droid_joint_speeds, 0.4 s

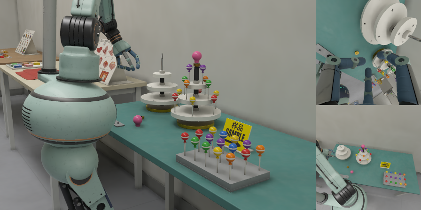R joints -55 38 101 139 -56 -44, 370 322 221, 32 -40 -86, 52 -68 51, 37, tips 0 -16 133, 28 16 146, -28 16 147. Torso joints 313. Base. Camera -503 -1315 499, 51 82 -24, 85 -53 0

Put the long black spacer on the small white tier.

[-0.25, 0.08, 0.46, 0.06, 0.22, 0.77, 0.74, 0.000, 0.000, 0.000, 0.000, 0.000, 0.000, 0.000, 0.000, 0.000, 0.000, 0.000, 0.000, 0.000]
